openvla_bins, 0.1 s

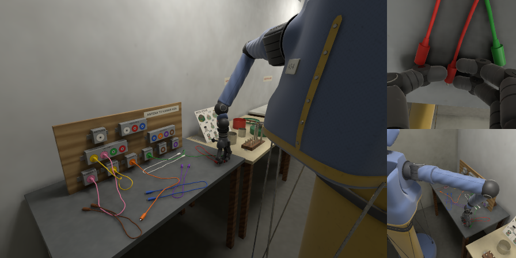R 200 219 1276, 5 96 27, 62 -25 75, 10, tips 0 -18 158, 15 16 159, -15 13 160. Base. Camera 610, 0 -95 -31

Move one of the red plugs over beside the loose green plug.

128 122 127 128 128 128 9 128 128 128 128 128 128 128 128 128 128 128 128
